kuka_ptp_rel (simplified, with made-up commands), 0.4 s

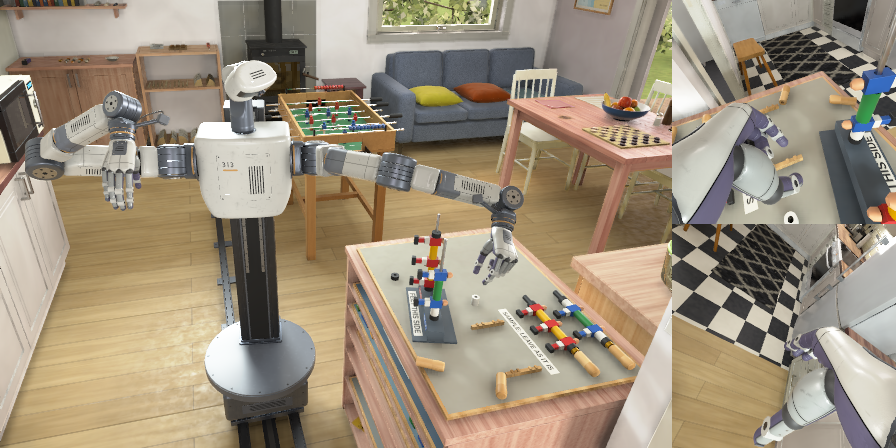R joints 116 73 -63 133 -81 104 -119, 360 -270 355, 0 0 -100, 100 0 0, 96, tips 15 -12 123, 21 106 124, 4 106 125, -13 107 122, -28 104 102. L joints 104 32 109 58 -71 -93 -75, 510 639 150, 9 -45 -89, -99 -10 -5, 22, tips 15 -21 124, 15 -73 125, 7 -43 74, -10 -41 66, -21 -39 59. Torso joints 644. Base. Camera 1567 102 932, -86 11 -49, 12 99 2

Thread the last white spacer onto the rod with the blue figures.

R: PTP_REL {A1 -0.10, A2 0.13, A3 -0.04, A4 0.03, A5 -0.08, A6 -0.11, A7 -0.10}
L: PTP_REL {A1 -6.13, A2 5.20, A3 3.06, A4 -1.79, A5 0.03, A6 4.02, A7 -0.91}
L: GRIP(22.2)
